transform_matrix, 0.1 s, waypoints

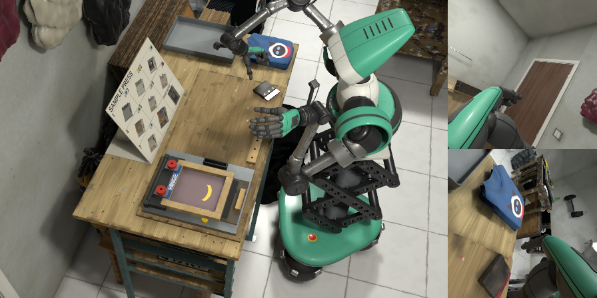R 399 -246 120, -41 29 -87, -58 -81 0, 96, tips 15 -9 124, 24 102 125, 6 103 125, -10 40 66, -22 39 59. L 450 326 457, 99 -12 -9, -15 -89 -44, 96, tips 15 12 123, 21 -106 124, 4 -106 125, -13 -107 122, -28 -104 102. Base. Camera 571 1400 1640, -2 -62 -78, -100 -2 4
right matrix: 0.703 -0.584 -0.407 0.399 -0.506 -0.812 0.292 -0.246 -0.500 0.001 -0.866 0.120; gripper: 0.096; thumb: 0.015 -0.009 0.124; index: 0.024 0.102 0.125; middle: 0.006 0.103 0.125; ring: -0.010 0.040 0.066; little: -0.022 0.039 0.059
left matrix: 0.024 -0.151 0.988 0.450 -0.443 -0.888 -0.124 0.326 0.896 -0.435 -0.088 0.457; gripper: 0.096; thumb: 0.015 0.012 0.123; index: 0.021 -0.106 0.124; middle: 0.004 -0.106 0.125; ring: -0.013 -0.107 0.122; little: -0.028 -0.104 0.102
base: 0.000 0.000 0.000

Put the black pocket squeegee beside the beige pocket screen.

right matrix: 0.639 -0.654 -0.405 0.388 -0.554 -0.757 0.347 -0.248 -0.533 0.002 -0.846 0.116; index: 0.023 0.102 0.125; little: -0.021 0.039 0.060
left matrix: 0.025 -0.151 0.988 0.450 -0.444 -0.888 -0.124 0.326 0.896 -0.435 -0.089 0.457
